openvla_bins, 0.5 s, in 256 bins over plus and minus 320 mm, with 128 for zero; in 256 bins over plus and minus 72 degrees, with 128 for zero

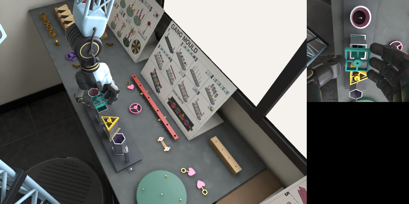R -206 -15 905, -4 57 82, 86 -40 31, 44, tips 0 -35 175, 30 30 177, 0 32 178, -30 31 177. Camera 905, 6 -57 -82

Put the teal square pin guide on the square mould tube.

128 130 131 129 128 128 50 128 128 128 128 128 128 128 127 128 128 128 128
